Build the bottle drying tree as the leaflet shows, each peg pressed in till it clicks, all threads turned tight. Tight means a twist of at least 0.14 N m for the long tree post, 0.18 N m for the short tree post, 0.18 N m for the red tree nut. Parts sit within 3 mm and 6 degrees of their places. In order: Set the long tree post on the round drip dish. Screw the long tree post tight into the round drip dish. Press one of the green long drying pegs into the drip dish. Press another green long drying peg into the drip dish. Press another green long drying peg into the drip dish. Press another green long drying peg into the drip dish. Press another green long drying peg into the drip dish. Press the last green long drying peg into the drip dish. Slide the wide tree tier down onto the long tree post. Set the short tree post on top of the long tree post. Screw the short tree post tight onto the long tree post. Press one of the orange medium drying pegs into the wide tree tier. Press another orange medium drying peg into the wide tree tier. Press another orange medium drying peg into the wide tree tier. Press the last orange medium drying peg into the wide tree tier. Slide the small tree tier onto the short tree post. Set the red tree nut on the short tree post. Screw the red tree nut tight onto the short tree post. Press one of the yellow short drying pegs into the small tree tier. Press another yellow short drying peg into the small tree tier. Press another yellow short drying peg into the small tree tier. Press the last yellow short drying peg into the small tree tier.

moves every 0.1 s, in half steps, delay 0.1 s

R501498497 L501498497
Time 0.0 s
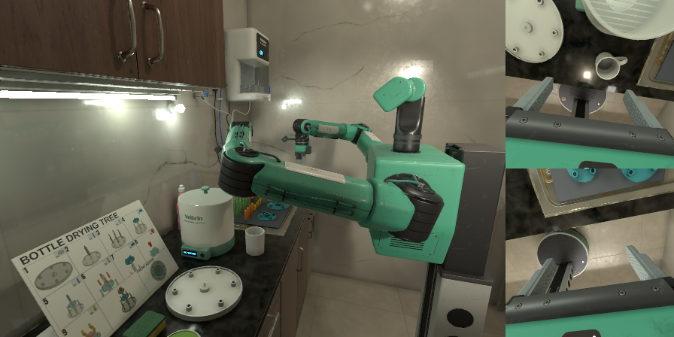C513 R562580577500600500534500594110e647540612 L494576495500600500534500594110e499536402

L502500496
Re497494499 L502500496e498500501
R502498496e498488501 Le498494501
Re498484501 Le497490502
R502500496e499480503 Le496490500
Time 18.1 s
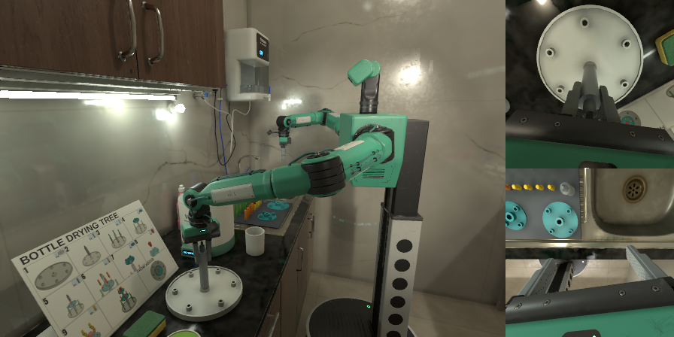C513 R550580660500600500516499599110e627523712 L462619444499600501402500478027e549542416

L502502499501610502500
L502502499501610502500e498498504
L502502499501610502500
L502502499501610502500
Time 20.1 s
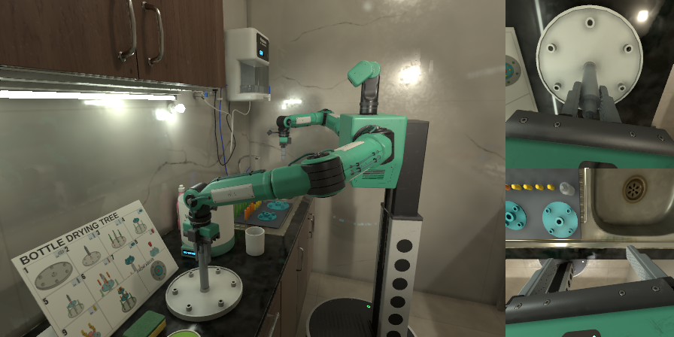C513 R550580660500600500516499599110e627523712 L462620445499600500575501434027e549543416

L500502496501608502500
L501502497501602502500
L501502497503564501500
L501502497502524499500
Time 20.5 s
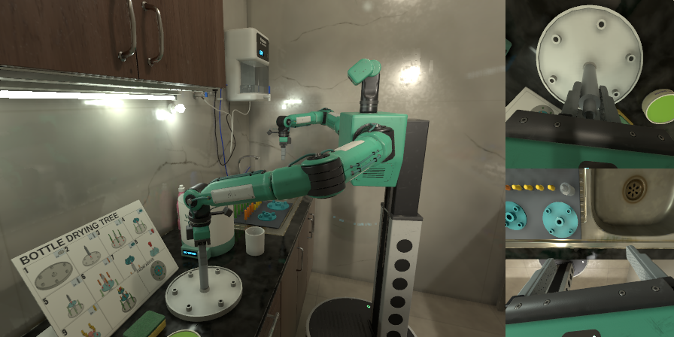C513 R550580660500600501516499599110e627522712 L462620444499600500510500400027e549543416

hold
hold
L502500499500500500500
hold
hold
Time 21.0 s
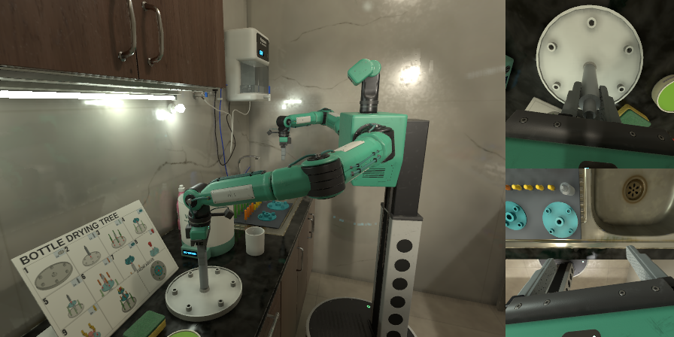C513 R550580660500600500516499599110e627522712 L462620444499600500504500400027e549543416

hold
L502498499500500500500
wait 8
L502498499500500500510
hold
hold
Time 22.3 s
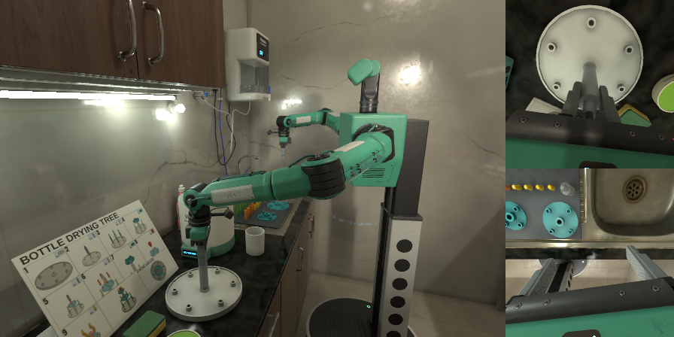C513 R550580660500600501516499599110e627522712 L461620444499600500504500400037e549543416

hold
L503498501500478500500
L504498500502438499500
L503500498502408499500
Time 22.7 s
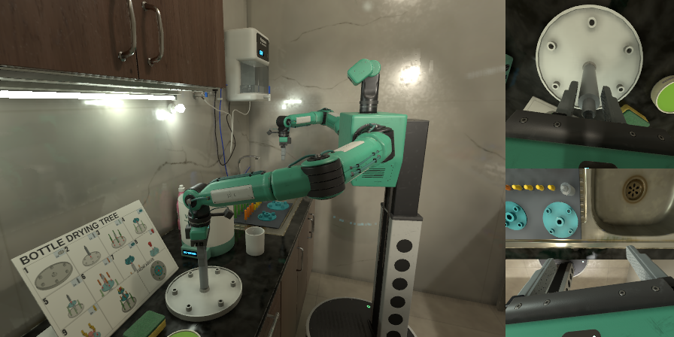C513 R550580660500600501516499599110e627522712 L461620444499600500517500401037e549544416

L502500499500396500500e499500503
L503498501500396500500
L503496501500396500500
L502498499499396498500e496500505
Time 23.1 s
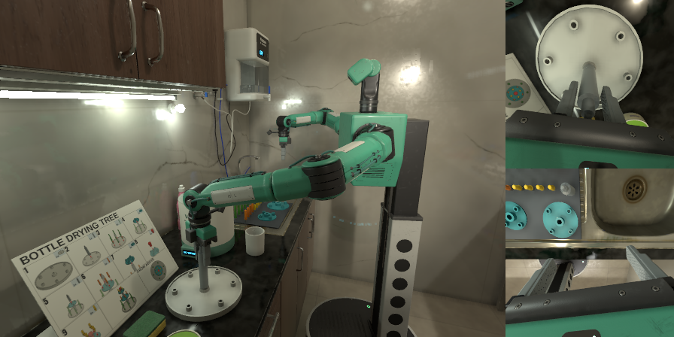C513 R549580660500600501516499599110e627521712 L462620444499600501580501440037e550544415

L502498499499396498500
L501498502500396500500
L503498501500396500500e493498504
L502498499500396500500
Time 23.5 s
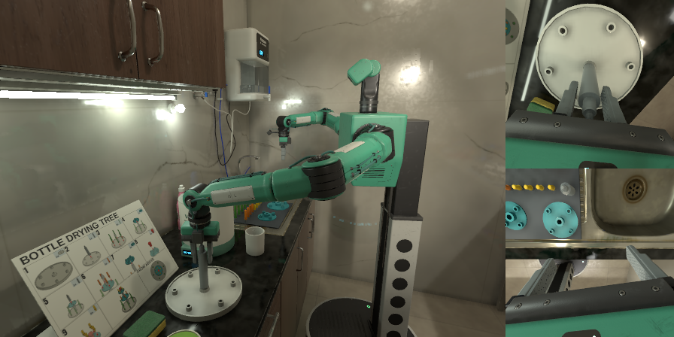C513 R549580660500600501516499599110e627522712 L462620444499600501599501514037e549543416

L502496499500396500500
L503498501500396500500
L503498501501396497500e492498507
L503498501501396497500
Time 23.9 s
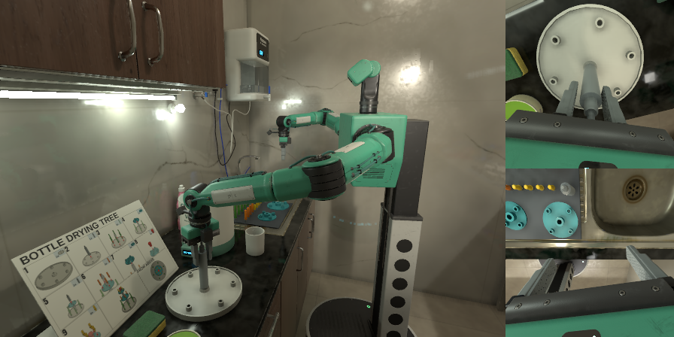C513 R550580660500600501516499599110e627522712 L462620444499600501560500580037e549543416

L502498499500396500500
L503500501500396500500
L503498501500396500500e498498504
L503498501500396500500
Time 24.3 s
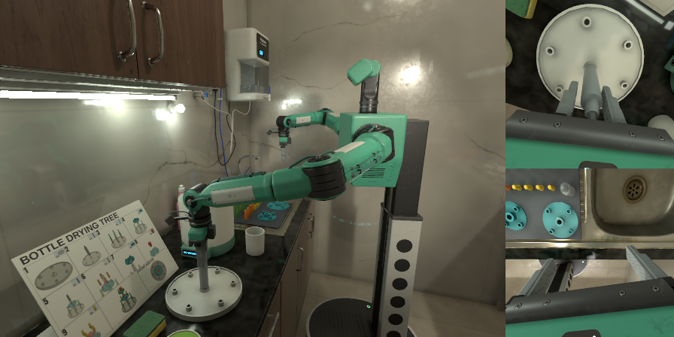C513 R550580660500600501516499599110e627521712 L462620444499600501487499599037e549544416

L502498499500396500500
L502498499500396500500e493500504
L503496501500396500500
L503496501502396499500
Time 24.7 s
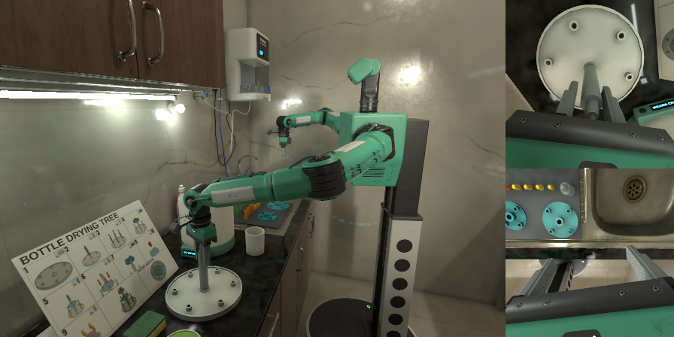C513 R550580660500600501516499599110e627522712 L461620444499600500421499561037e549543415

L503498501502396499500
L502500499499396498500e492498507
L502498499499396498500
L503496501500416500500
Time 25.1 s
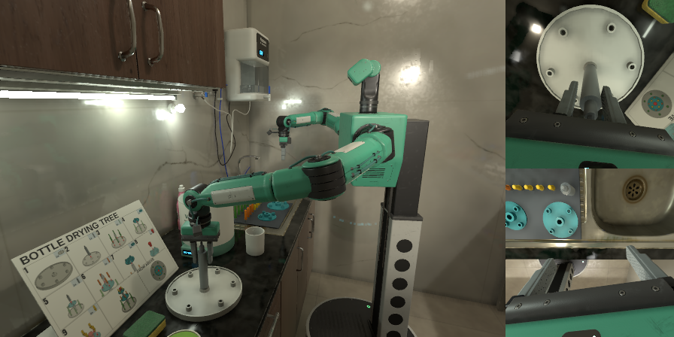C513 R550580660500600501516499599110e627522712 L461620444500600501401500488037e549543416

L503498501500456500500
hold
hold
L503498501501500502463
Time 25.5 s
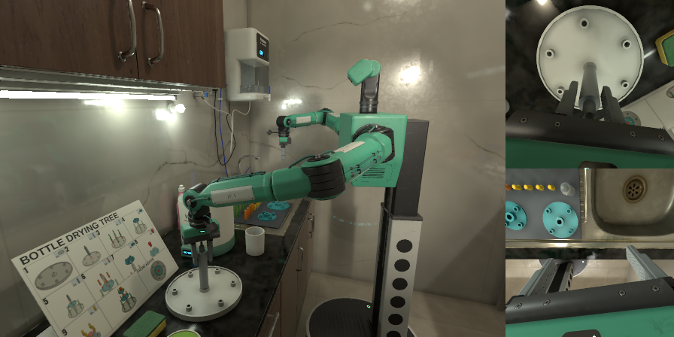C513 R550580660500600501516499599110e627522712 L462620444500600501408500460037e549544416

hold
hold
hold
L502498499500520500500
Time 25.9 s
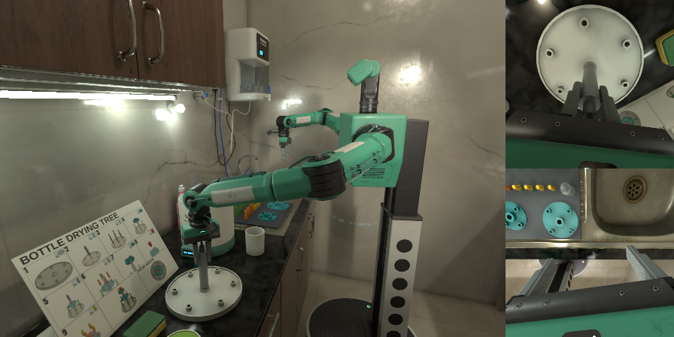C513 R549580660500600501516499599110e627522712 L462620444499600501409500460027e549544415

L503498501500562500500e494498506
L503500501498592501500
L503500501498602501500
L504500500501604502500e495500503
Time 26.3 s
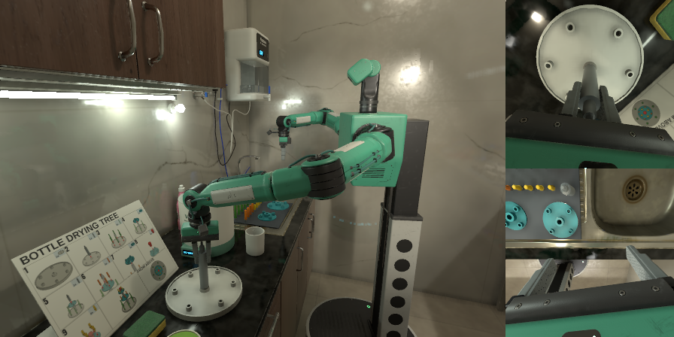C513 R549580660500600501516499599110e627522712 L461620444500600501400500507027e549544416

L504500500501606502500
L504500500499606503500
L504500500501604502500
L503500498501604502500e499500503
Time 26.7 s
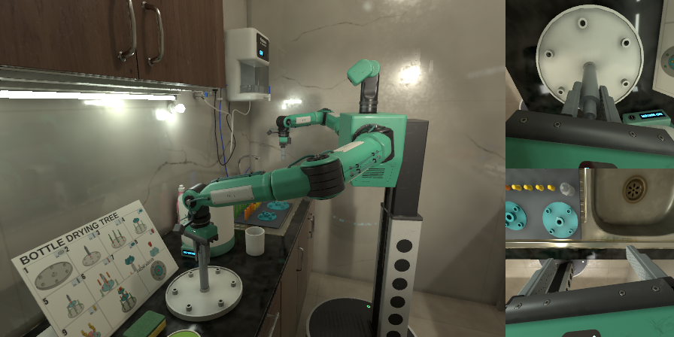C513 R549580660500600500516499599110e627522712 L461620444500600501435499576027e549544416

L503500498501604502500
L503500498501604502500
L503500498501604502500e497500502
L502500496501604502500
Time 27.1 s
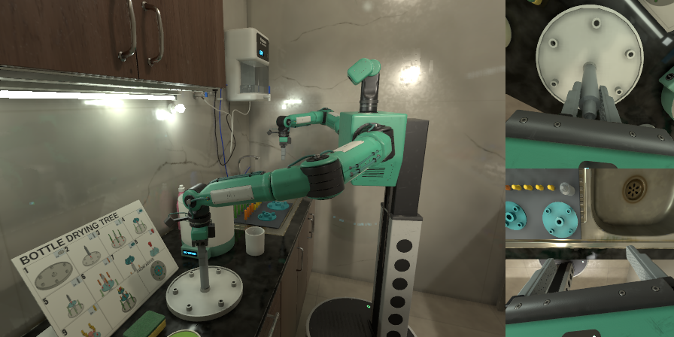C513 R550580660500600500516499599110e627522712 L462620445500600500507500600027e549543416

L502500496502604503500
L504500495504604502500
L504500495503604501500e497498502
L502500496501604502500
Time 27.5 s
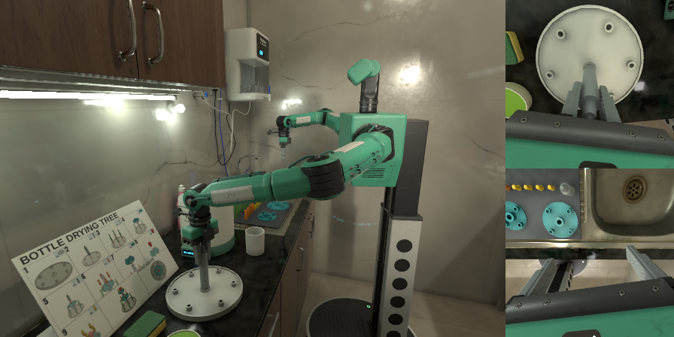C513 R550580660500600500516499599110e627522712 L462620445500600500575500566027e549543416

L501500495501604502500
L501500495503604501500
L501500495503604501500e499500503
L502500496503604501500
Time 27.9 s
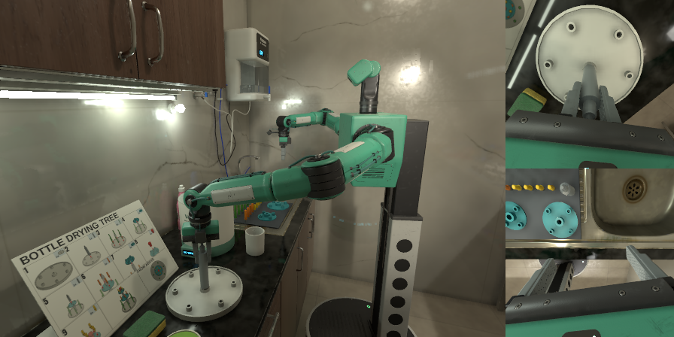C513 R549580660500600500516499599110e627522712 L462620445499600500600501494027e549544416

L502500496501602502500
L501502497501604502500e495502503
L500500496502604499500
L500500496503604501500
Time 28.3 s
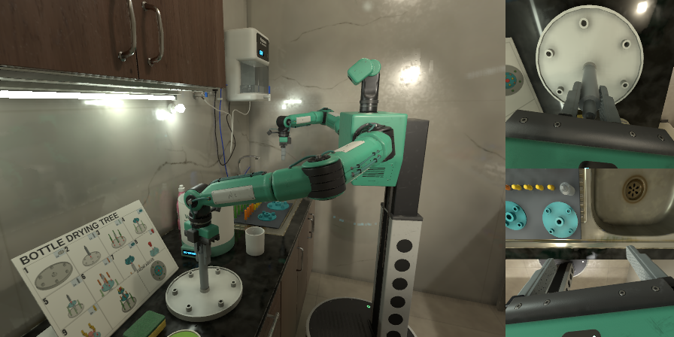C513 R550580660500600500516499599110e627522712 L462620444499600500567501426027e549544416

L501500497503604501500
L501500497502584499500e496498505
L501500497502544499500
hold
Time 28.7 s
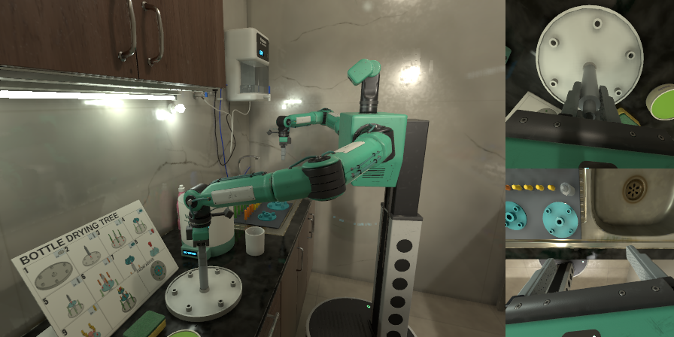C513 R550580660500600501516499599110e627522712 L462620444499600500507500400027e549543416

hold
L502500499502498499510
L502500499502498499509
hold
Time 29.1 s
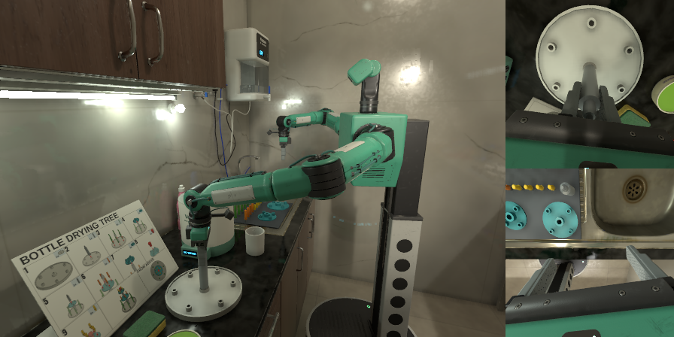C513 R550580660500600501516499599110e627522712 L462620444499600500505500400036e549544416

hold
L503496501500496500500
L503496501500462500500
L503496501500420500500
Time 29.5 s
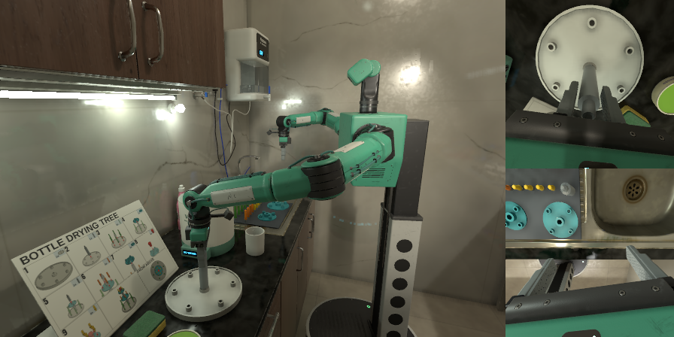C513 R550580660500600501516499599110e627522712 L462620444500600501510501401036e549544416

L502496499500400500500e495498503
L502496499500396500500
L503496501500396500500
L503498501500396500500
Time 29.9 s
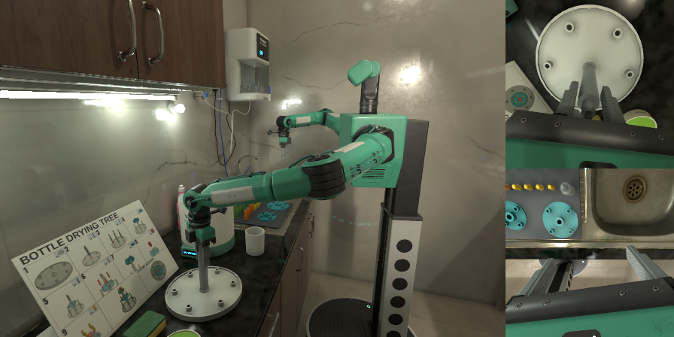C513 R550580660501600501516499599110e627522712 L462620444499600501574501433036e549544415

L502498499499396498500e492500507
L502498499499396498500
L503498501500396500500
L503500501500396500500e498498504
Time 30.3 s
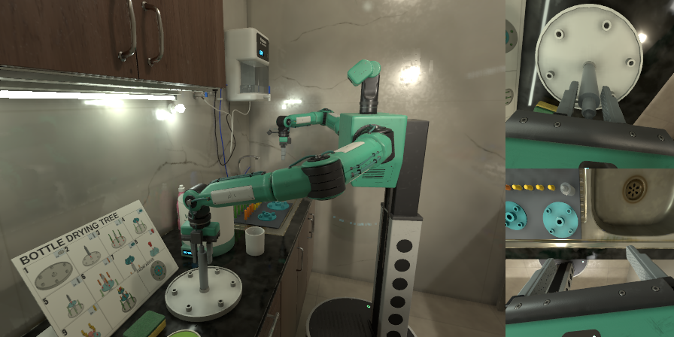C513 R549580660500600501516499599110e627522712 L461620444499600500600501505036e549544415

L503498501500396500500
L503498501500396500500
L503500501502396499500
L502498499502396499500e491498505
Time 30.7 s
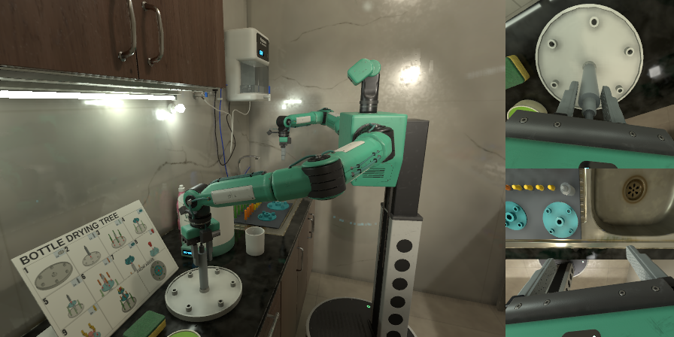C513 R550580660500600501516499599110e627522712 L462620444499600501568500573036e549544415

L502496499500396500500
L503496501500396500500
L503496501500396500500
L502498499499396498500e492498507
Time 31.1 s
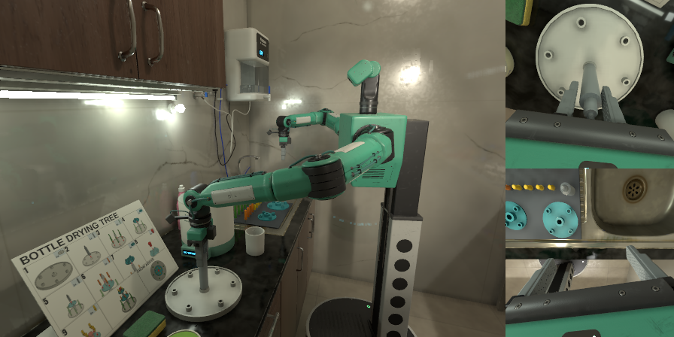C513 R550580660500600501516499599110e627522712 L462620444499600501497499600036e549544415

L502498499501396497500
L501498502500396500500
L503500501500396500500
L503498501500396500500e498498504
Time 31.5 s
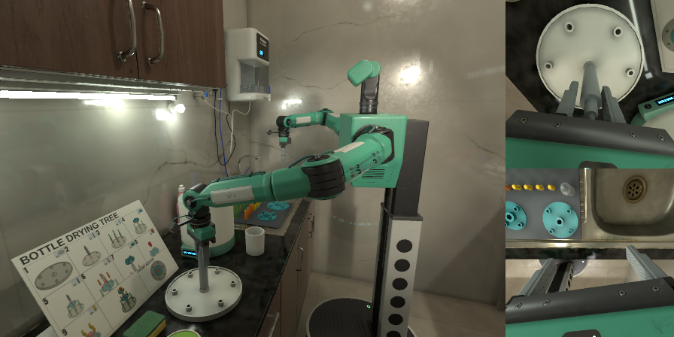C513 R549580660500600501516499599110e627522712 L461620444499600500427499569036e549544416

L503498498500396500500
L503498501500396500500
L503500501500396500500e498500504
L503498501500402500500
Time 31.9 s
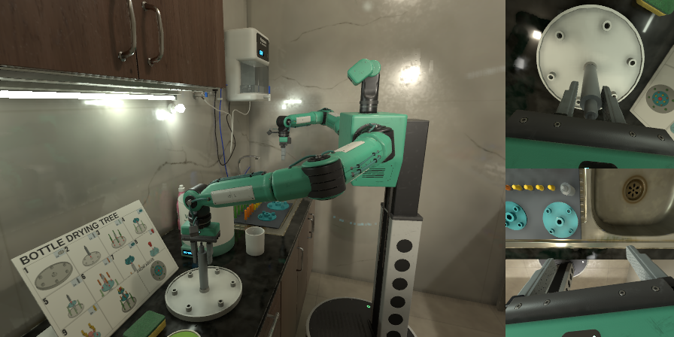C513 R550580660500600501516499599110e627521712 L462620444499600501400499497036e549543416

L502496499500436500500
L502498499500474500500
hold
L503498501500500500464
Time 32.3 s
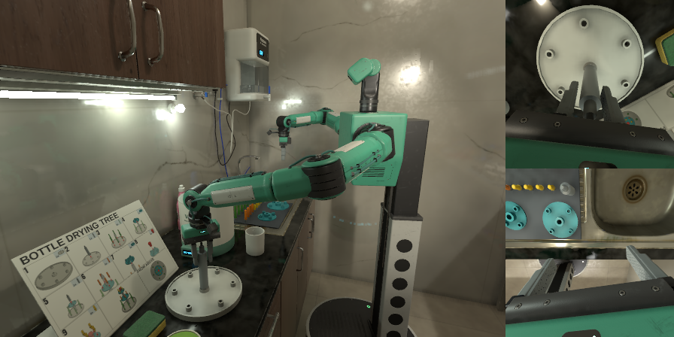C513 R550580660500600501516499599110e627521712 L462620444499600501409500459036e549544416

hold
hold
hold
L503498501500506500500
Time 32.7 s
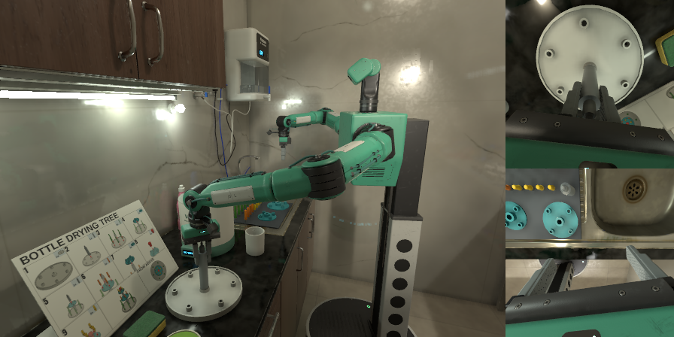C513 R549580660500600501516499599110e627521712 L462620444499600501409500460027e549544416

L503498501500540500500
L503500501501580502500e495498503
L503500501501600502500
L503500501501604502500
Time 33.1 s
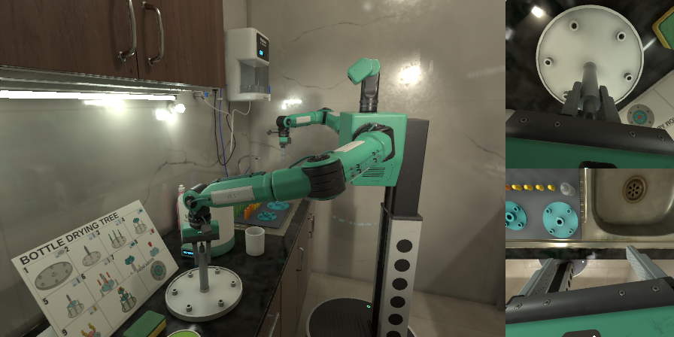C513 R550580660500600501516499599110e627522712 L461620444499600501400499498027e549543416

L503500501501604502500
L503500501501604502500e499500503
L505500501501604502500
L504500500501604502500
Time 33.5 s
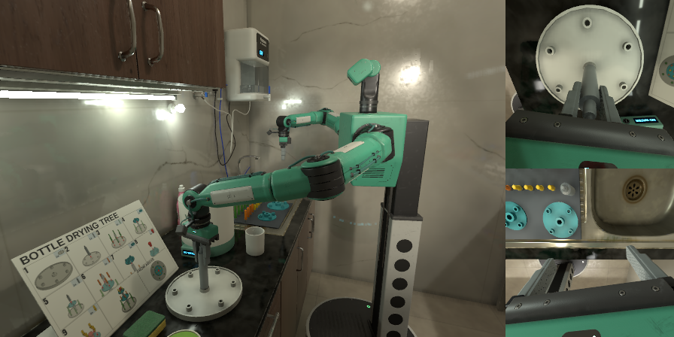C513 R549580660500600501516499599110e627521712 L461620444500600500427500569027e549543416

L504500500501604502500e497500502
L503500498501604502500
L503500498501604502500
L503500498501604502500
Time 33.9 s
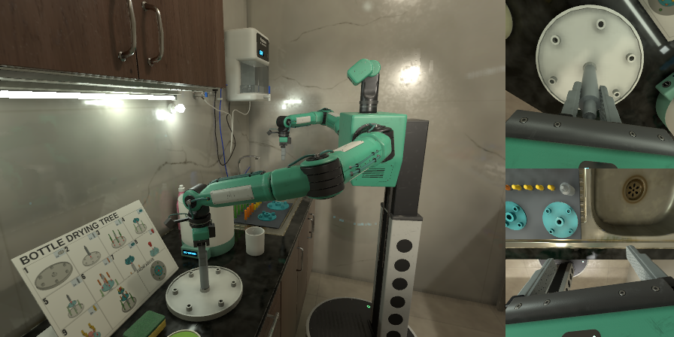C513 R550580660500600500516499599110e627522712 L461620444500600500497500600027e549544416

L505500497503604501500e497500502
L504500495503604501500
L504500495503604501500
L502500496503604501500
